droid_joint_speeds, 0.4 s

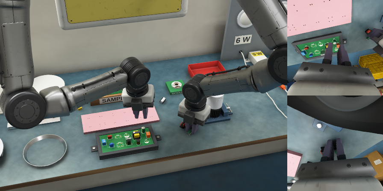R joints -48 27 -26 110 -3 -56 85, 0 -234 833, 0 0 -100, -72 -70 0, 11. L joints -21 11 -72 109 -18 -84 51, 25 -59 919, 6 -13 -99, -35 -93 10, 17. Torso joints 603. Base. Camera -817 129 1703, 75 -17 -64, -23 -97 0

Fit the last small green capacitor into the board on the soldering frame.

[0.00, 0.00, 0.00, 0.00, 0.00, 0.00, 0.00, 1.00, 0.45, 0.32, -0.58, 0.28, 0.07, 0.21, -0.97, 0.76, 0.001, 0.000, 0.000, 0.000]
